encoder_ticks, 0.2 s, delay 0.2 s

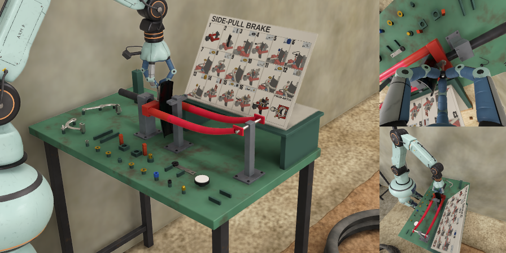R joints 25 19 96 4 56 -43, 439 -205 192, 0 -1 -100, 96 29 0, 13, tips 0 -14 133, 13 7 133, -13 7 133. Torso joints 245. Base. Camera -912 -1121 826, 78 46 -43, 50 -87 -3
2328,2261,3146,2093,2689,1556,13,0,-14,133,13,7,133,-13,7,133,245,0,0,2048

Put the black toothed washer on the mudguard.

2326,2283,3165,2095,2647,1555,0,0,-9,129,3,0,125,-3,5,127,245,0,0,2048
